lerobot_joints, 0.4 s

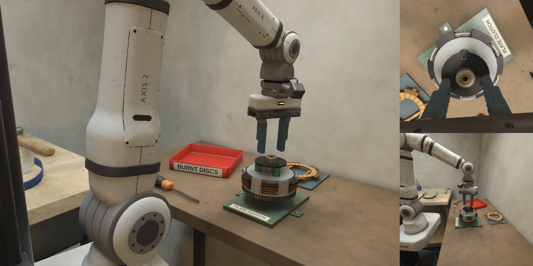R joints -5 1 117 1 62 113, 451 34 148, 0 1 -100, -95 33 0, 42. Torso joints 392. Camera -158 -445 384, 61 75 -26, 78 -63 2
{"j1.pos": -4.6, "j2.pos": 1.4, "j3.pos": 116.6, "j4.pos": 0.7, "j5.pos": 62.0, "j6.pos": 113.3, "grip.pos": 38, "t1.pos": 392.2}

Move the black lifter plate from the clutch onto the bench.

{"j1.pos": -4.5, "j2.pos": 2.6, "j3.pos": 118.4, "j4.pos": 0.6, "j5.pos": 59.0, "j6.pos": 114.3, "grip.pos": 1, "t1.pos": 392.2}
